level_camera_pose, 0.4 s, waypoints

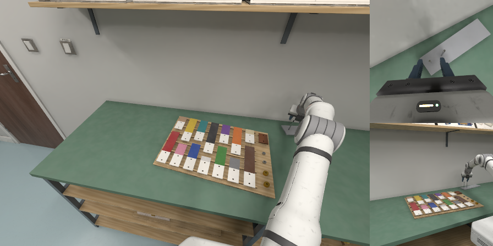R 657 594 730, 30 84 45, 83 0 -56, 44. Base. Camera 698, 0 65 76, 100 0 0
R664648433530584545583500444044 B500500500

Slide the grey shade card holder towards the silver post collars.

R665661435530584545583500444044
